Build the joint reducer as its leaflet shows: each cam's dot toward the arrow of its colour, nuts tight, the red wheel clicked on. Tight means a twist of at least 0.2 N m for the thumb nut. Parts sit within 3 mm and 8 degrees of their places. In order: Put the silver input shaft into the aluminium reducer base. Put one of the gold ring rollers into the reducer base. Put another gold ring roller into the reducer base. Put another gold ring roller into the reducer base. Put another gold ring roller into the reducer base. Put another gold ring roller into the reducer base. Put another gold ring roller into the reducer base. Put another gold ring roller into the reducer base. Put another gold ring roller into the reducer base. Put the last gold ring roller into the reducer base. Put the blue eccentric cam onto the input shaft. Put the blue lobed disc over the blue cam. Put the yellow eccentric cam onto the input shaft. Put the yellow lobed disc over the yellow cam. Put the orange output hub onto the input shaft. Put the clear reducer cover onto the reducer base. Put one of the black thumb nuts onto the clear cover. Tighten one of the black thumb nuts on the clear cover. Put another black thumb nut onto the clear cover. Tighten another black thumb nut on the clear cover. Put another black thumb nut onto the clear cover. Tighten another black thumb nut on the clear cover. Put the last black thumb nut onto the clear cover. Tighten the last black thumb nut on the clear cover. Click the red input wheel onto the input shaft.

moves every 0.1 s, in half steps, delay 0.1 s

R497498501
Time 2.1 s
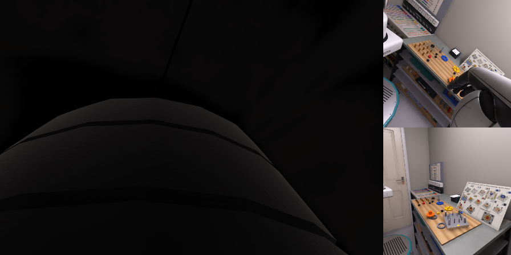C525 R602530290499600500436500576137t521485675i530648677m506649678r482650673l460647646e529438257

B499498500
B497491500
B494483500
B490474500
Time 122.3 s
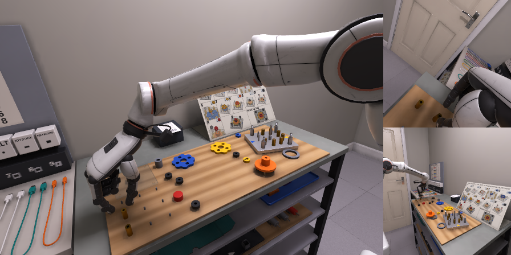C525 R442598349498600498414497449012t521543677i522590678m509561605r486557594l470555585e555511317

hold
hold
R504500501
R506500502
hold
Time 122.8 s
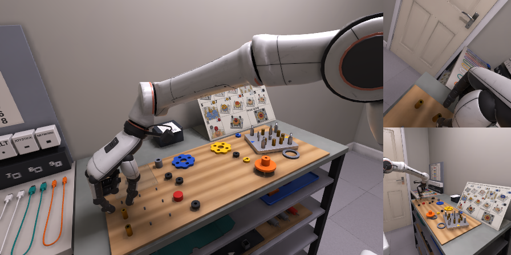C525 R442599349497600498414497450012t521543677i522590678m509561605r486557594l470555585e555511318

hold
hold
R502506501
R502516501
R502520501
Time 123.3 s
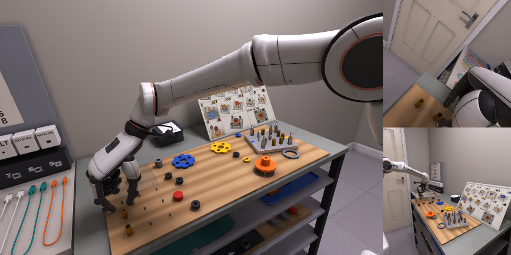C525 R442600349497600498414497450012t521543677i522590678m509561605r486557594l470555585e554511318

R502518501
R504514499
R504508499
R502502501
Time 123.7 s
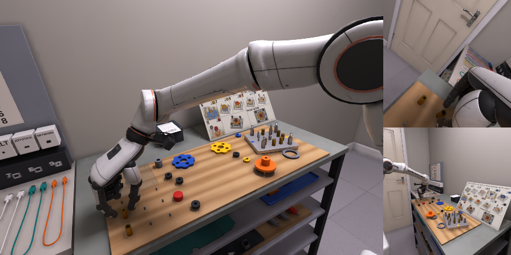C525 R442604349497600498414497449012t521543677i522590678m509561605r486557594l470555585e554511318

R502500501
hold
hold
Rt500504500i500497500
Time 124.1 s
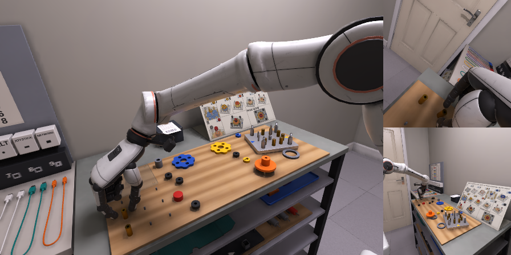C525 R442604349497600498414497450012t521543677i522590678m509561605r486557594l470555585e554511318

Rt500506500i500495500
Rt500506500i500495500
Rt500506500i500495500
Rt500505500i500495500
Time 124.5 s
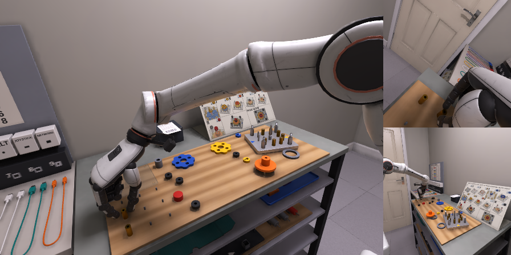C525 R442604349497600498414497450003t521549677i522585678m509561605r486557594l470555585e554511318

Rt500505500i501495500
Rt500500499i501494500
Rt501505498i501496498r500501499l500500499
Rt501509497i501493497m500500496r500501496l500501497
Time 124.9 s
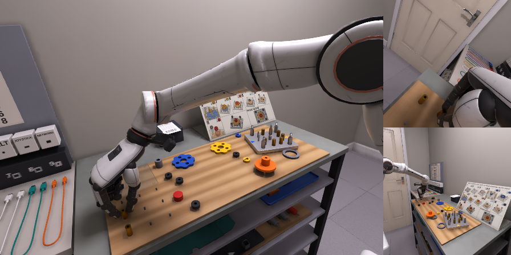C525 R442604349497600498414497450000t521550677i523581679m509561605r486557594l470555585e554511318

Rt501515496i501491496m500499495r500500496l501500496
R503494499i501490497r500500496l501501496
R503482499m500500495r500500496l501501496
R504468501i502489496m500500495r500500496
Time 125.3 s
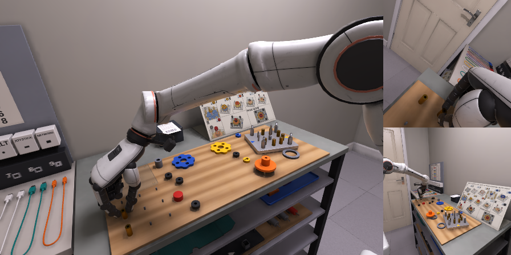C525 R442603349497600498414497450000t521553677i522582678m509561600r486557589l470556580e554511318

R515456511500504500500i502488496r500501496l501501497
R531452522500508500500m500500496r500501496l500501497
R553456540500510500500m500500496r500501496l500501497
R571464554500512500500m500500496r500501496l500501497
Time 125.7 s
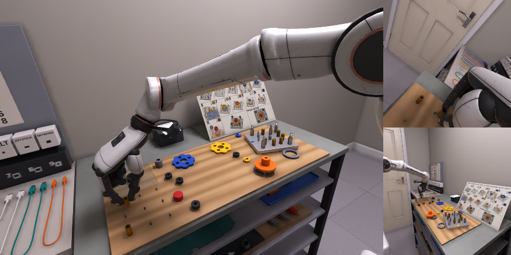C525 R448594354497600499411497454000t521553677i523582678m510562595r486558584l470558576e560507317

R579474562500514500500m500500496r500501496l500501497
R583480564501512498500
R585486564501512498500m500501497r499502498l500501498
R586486567499512497500
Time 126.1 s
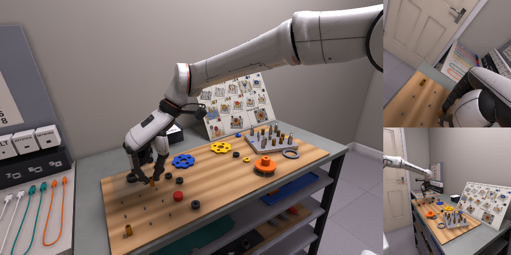C525 R466589368496600499407496463000t521553677i523582678m510562591r486559580l469559573e571503316

R583488564499512497500t502512496m500502498r499502499
R586490567501512498500
R587492565501510498500
R585494564501510498500
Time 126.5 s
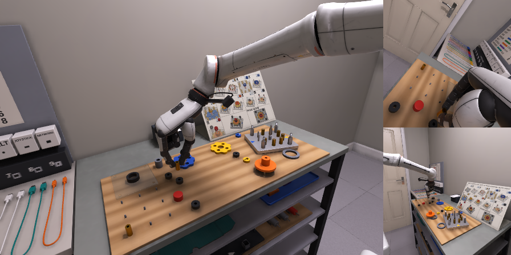C525 R484587382495600499404495471000t522553676i523582678m510564589r486560580l469560572e578501316

R583494564501510496500
R586494567501512496500
R584494566501512498500
R586496567501510498500
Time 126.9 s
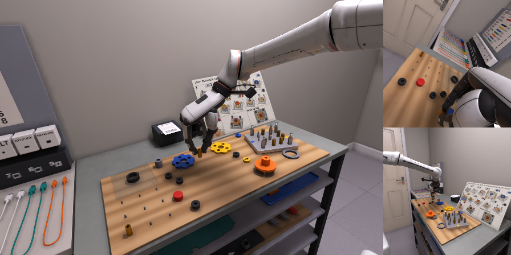C525 R502586396496600500402496480000t522553676i523582678m510564589r486561580l469560572e582501319

R585496564501510498500
R585496564499510497500
R583496564499510497500
R584500566501512498500
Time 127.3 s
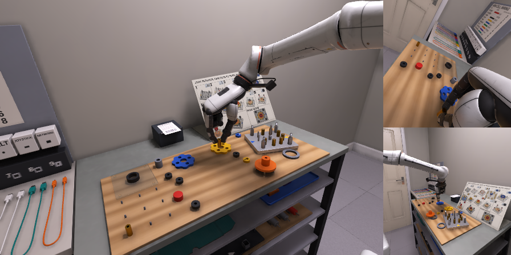C525 R520586410496600499401496488000t522553676i523582678m510564589r486561580l469560572e586502324

R582500566501512498500
R584500566501510498500
R585500564501510498500
R585502564501512498500
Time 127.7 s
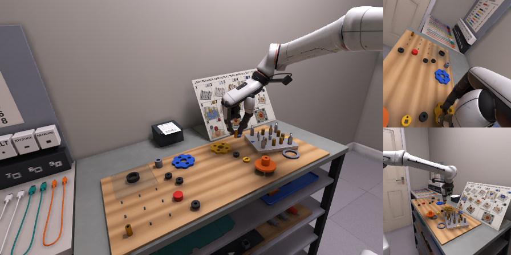C525 R538586425496600499400496496000t522553676i523582678m510564589r486561580l469560572e590505331

R583504564501512498500
R578506560501512498500
R573510556503512499500
R559512546503510499500
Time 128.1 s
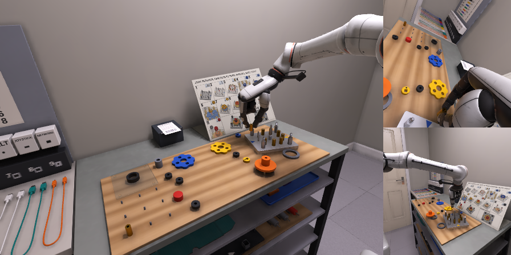C525 R555587438496600499400496505000t522553676i523582678m510564589r486561580l469560572e595510340

R546518535
R529522522501502498500
R514514509
R504502501
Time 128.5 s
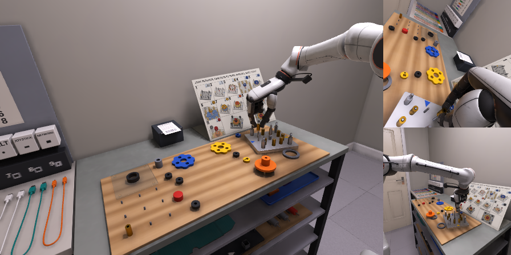C525 R563592444496600499400496508000t522553676i523582678m510564589r486561580l469560572e597514345

hold
R499498497503500499500
hold
hold
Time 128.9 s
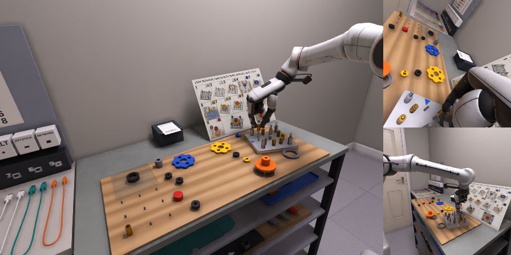C525 R563592444497600500400497508000t522553676i523582678m510564589r486561580l469560572e597513344

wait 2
R499496496
hold
R499498496
hold
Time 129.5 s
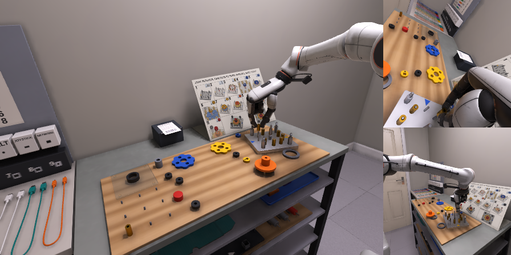C525 R562591444497600501400497508000t522553676i523582678m510564589r486561580l469560572e597513344

hold
hold
R501500498497500501500
R504504501494500505500
R505508504494500506500
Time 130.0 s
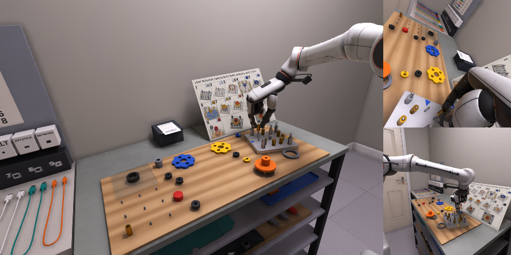C525 R562592444495600498400495508000t522553676i523582678m510564589r486561580l469560572e597514345

R504508501
R501510498
R501508498
R501510498
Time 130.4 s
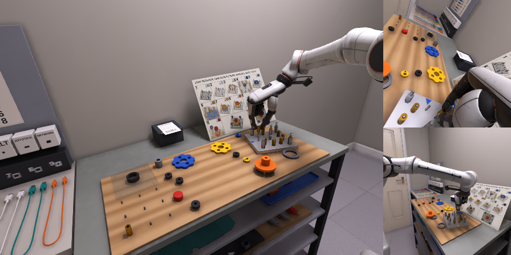C525 R563594444493600497401494508000t522553676i523582678m510564589r486561580l469560572e598515347

R501510498
R499510496
R499508496
R501508498
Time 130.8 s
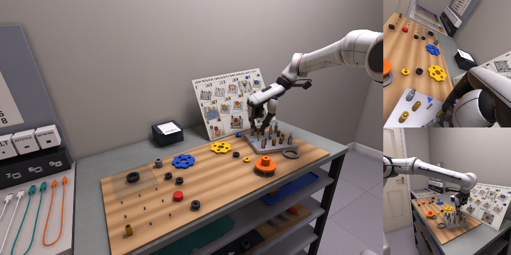C525 R563597444494600497401494508000t522553676i523582678m510564589r486561580l469560572e598515347

R501510498
R501510498
R501508498
R501506496
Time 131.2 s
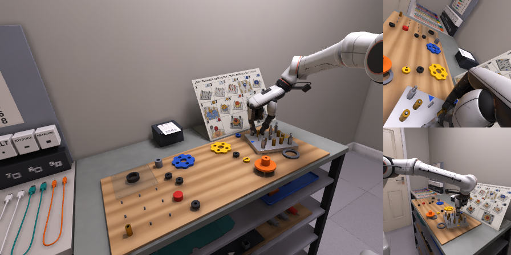C525 R563599444494600497401494508000t522553676i523582678m510564589r486561580l469560572e598516348

hold
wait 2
Rt500506498i501494498
R501496496t500499500i500499500
Ri500501500
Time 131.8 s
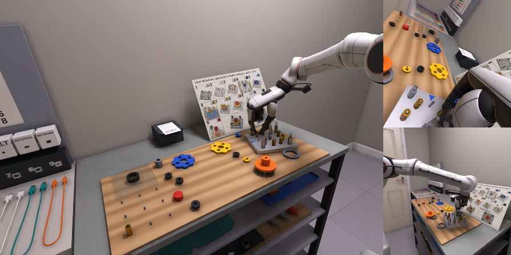C525 R563600444494600497401494508000t521553676i522583678m510564589r486561580l469560572e598516348

R501492498t501498500i500501500
R501476498t501498500i500502500
R498458493t500497500i499502500
R482454478t500493500i499507499m500499506r500500504l501498504
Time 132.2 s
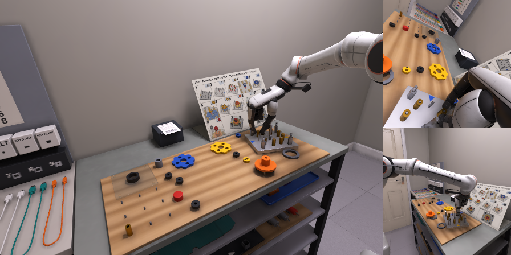C525 R563597444494600497401494508003t522550676i522585678m510564589r486561580l469560572e598515346

R460460460500496500500i499505499r500498505l500498504
R439472441500494500500t500495500i500504500m499498511r500497510l501497508
R427482431500494500500m499500506l500499505
R425488426500494500500m499501506r500500505
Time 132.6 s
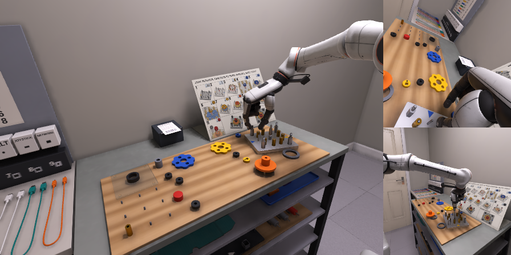C525 R553590435494600497400494505011t522544676i522591678m509562597r486558587l469556578e594508337

R423492424503494499500m500501505r500500503l500500502
R423494424502494501500m500500503r500500503l501500502
R425494426m500500503l501500502
R425496426499496502500m500500502r500500502l501500502
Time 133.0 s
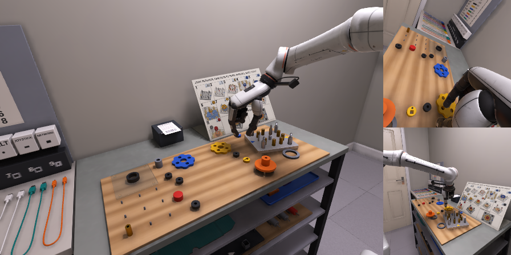C525 R536588419495600498400495501012t522543676i522591678m509562603r486558592l469556582e590502324

R425496424500494500500l500500502
R425498426500494500500m500499502
R423498426499496502500l501499501
R425500426499496502500l501499501
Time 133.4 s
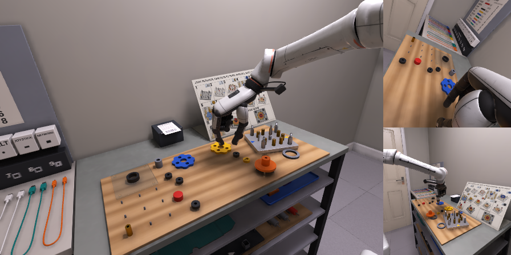C525 R519588403496600498400496497012t522543676i522591678m509562605r486558593l469556584e588499314

R425500424499496502500
R425500424499494502500
R425500426
R424500428501496503500
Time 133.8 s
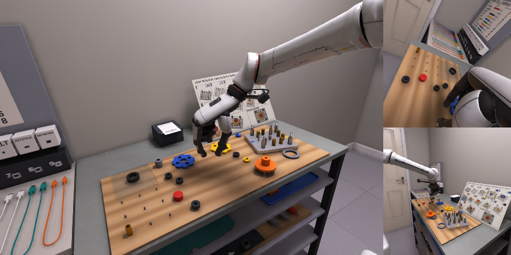C525 R503589387496600498400496494012t522543676i522591678m509561606r486557594l470555584e587498308

R423502426501494503500
R425502426
R427502427499496502500
R425502426499494502500
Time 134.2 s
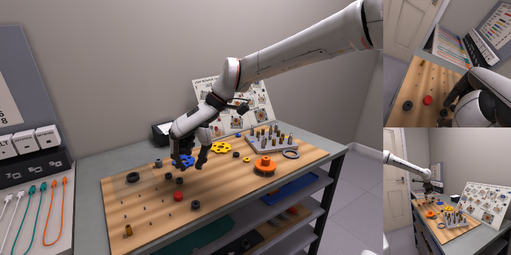C525 R486590371497600499400496491012t522543676i522591678m509561606r486557594l470555584e585497304

R426504429
R426504429501496503500
R424506428501494503500
R424508428
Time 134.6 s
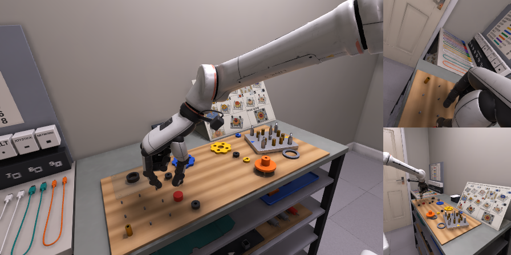C525 R469591355497600500401497487012t522543676i522591678m509561606r486557594l470555584e580498303

R427510431499496502500
R436512438499494502500
R447516448
R461522463
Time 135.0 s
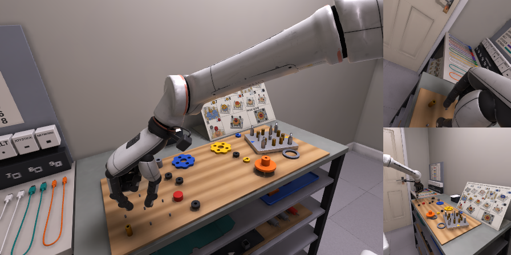C525 R454594340498600500401498483012t522543676i522591678m509561606r486557594l470555584e573500304

R476524476
R488518490
hold
R504498501499498502500
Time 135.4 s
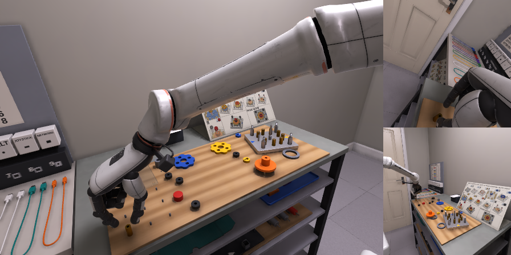C525 R449598336498600500401498483012t522543676i522591678m509561606r486557594l470555584e570501304

hold
R502496501
R502498501
R502506501
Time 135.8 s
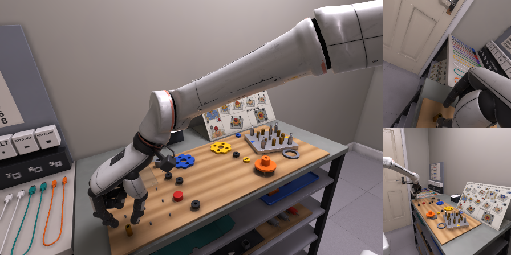C525 R449598336497600499402497482012t522543676i522591678m509561606r486557594l470555584e570501304

R502516501
R502520501
R504520501
R504514501
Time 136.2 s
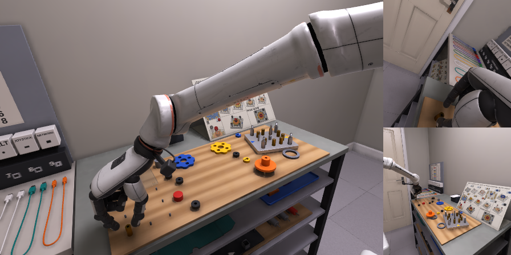C525 R449602336497600499402497482012t522543676i522591678m509561606r486557594l470555584e569501305

R502508501
R503504499
R503500499
hold
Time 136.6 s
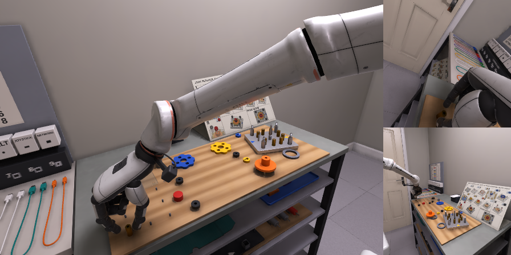C525 R449604336497600499402497482012t522543676i522591678m509561606r486557594l470555584e568501305

hold
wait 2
R504498501
hold
R504498501
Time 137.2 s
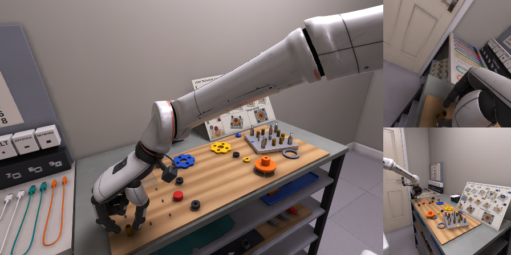C525 R449604336497600499402497482012t522543676i522591678m509561606r486557594l470555584e568501305

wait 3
Rt500504500i500495500
hold
Rt500504500i500494500
Rt499504500i500494500
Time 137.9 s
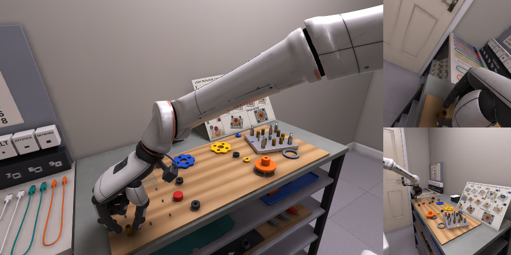C525 R449604336497600499402497482006t522546676i522586678m509561606r486557594l470555584e568501305

Rt500504500i501494500
Rt500504500i501494500
Rt500501500i501494500
Rt500504499i500495498m500500499
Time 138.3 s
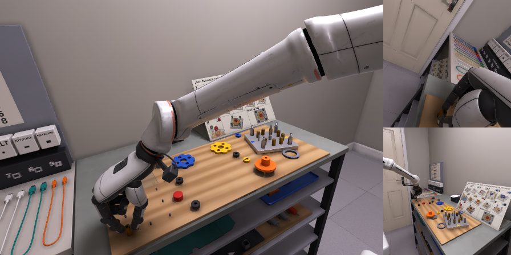C525 R449604336497600499402497482001t521549677i523581679m509561606r486557594l470555584e568501305

Rt501509497i501492496m500500496r500500496l500501497
Rt502514495i502489495m500499495l501501496
R502490501t502513496m500500495r500500496
R502476501m500500495r500500496l501501496
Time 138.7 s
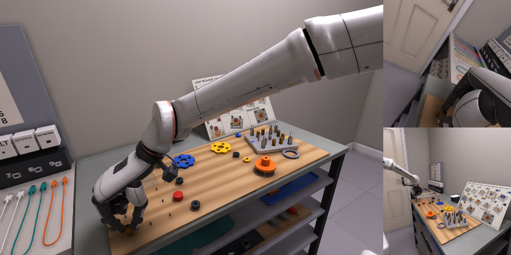C525 R449604336497600499402497482000t521551676i523580678m509561602r486557590l470556581e568501305

R510460507500502500500m500500495r500500496
R524450518500506500500m500500496r500501496l500501497
R543448537500510500500m500500496r500501496l500501497
R564458556500514500500m500500496r500501496l500501497
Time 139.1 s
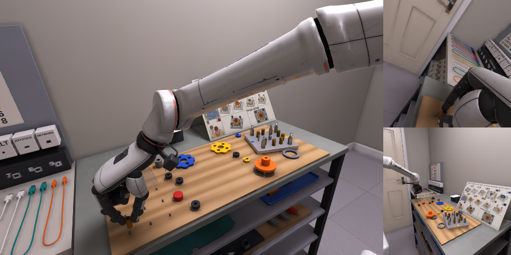C525 R452595339497600500401497485000t521551676i523580678m509562596r486558586l470558577e574499303

R579470569500514500500
R582478572500514500500m500501496r500501496l500501497
R584482574501514498500
R584486574499512496500
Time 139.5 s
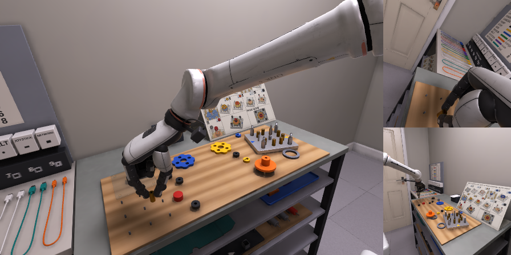C525 R468589354495600500400495496000t521551676i523579678m509562592r486559581l469559574e585497300

R582490572499512496500m500501498r499502499
R584492572501512498500
R586492575501512498500
R586494575501512496500
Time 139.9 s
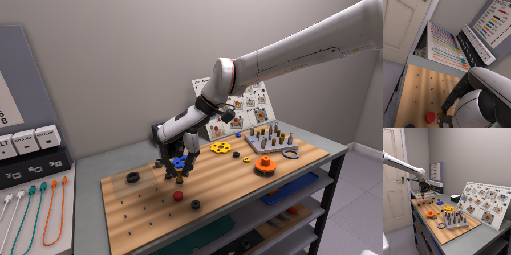C525 R486587369495600500400495505000t521551676i523579678m509564589r486560580l469559573e590496299

R586496575501512496500
R586496575501512498500
R586496575501512498500
R586496575501512498500
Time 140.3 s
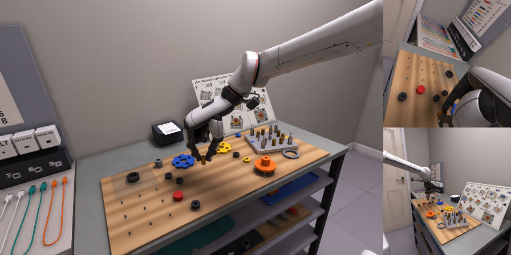C525 R504586385495600500401495514000t521551676i523579678m509564589r486560580l469559573e592496300

R584498574499512496500
R584498574499512496500
R582498574501512498500
R586500575501512498500
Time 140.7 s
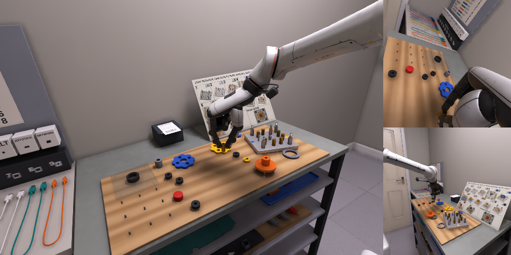C525 R522585401496600500403496523000t521551676i523579678m509564589r486560580l469559573e592497305

R584502574501512498500
R584502574501512496500
R584502574501512498500
R584506574501514498500
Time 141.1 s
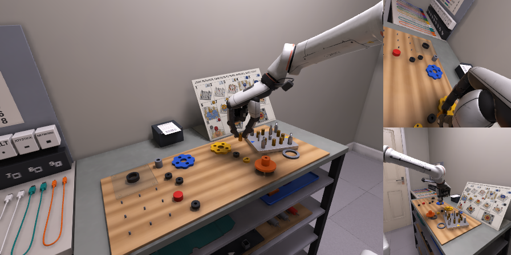C525 R540586418496600500405496532000t521551676i523579678m509564589r486560580l469559573e593499314

R579510569501514498500
R568512559503512499500
R555516546503508499500
R538522533503506499500
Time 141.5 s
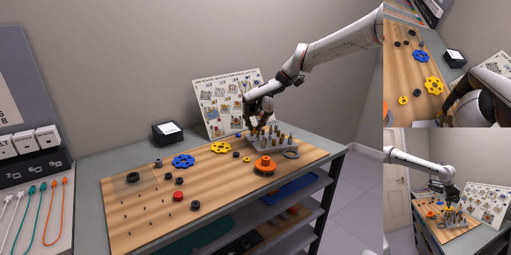C525 R556588432496600500409496541000t521551676i523579678m509564589r486560580l469559573e596502323

R523520520
R508508507
hold
R499498497501500498500
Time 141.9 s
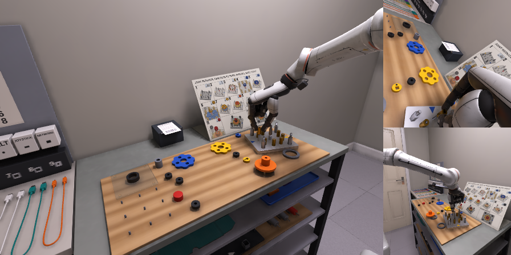C525 R561591436496600501409496542000t521551676i523579678m509564589r486560580l469559573e596503326

hold
hold
R501500498
R499504496502500501500
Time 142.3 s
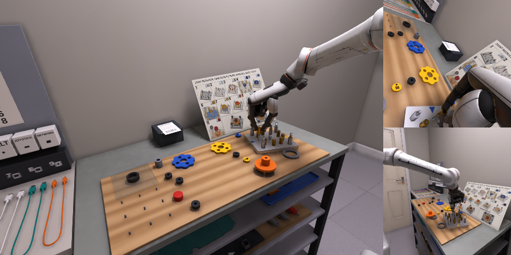C525 R561591436497600501409497542000t521551676i523579678m509564589r486560580l469559573e596503326

R499510496501500503500
R499510497
R501510498
R501510498t503512497r500501499
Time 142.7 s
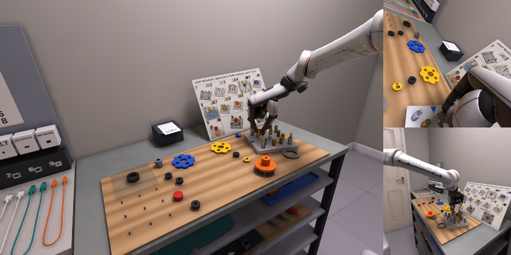C525 R560594436496600501410496542000t521551676i523579678m509564589r486560580l469559573e596503326

R501510498
R501510498
R501508498
R501508498
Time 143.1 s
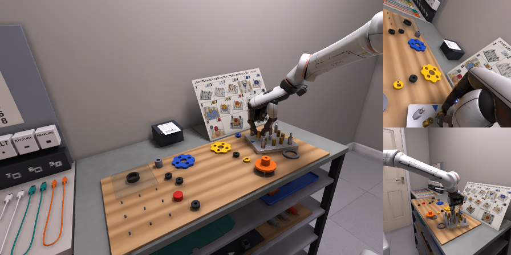C525 R560596436496600501410496542000t522551676i523580678m509564589r486561580l469559573e596503327

R501510498
R501510498
R501510498
R501510498
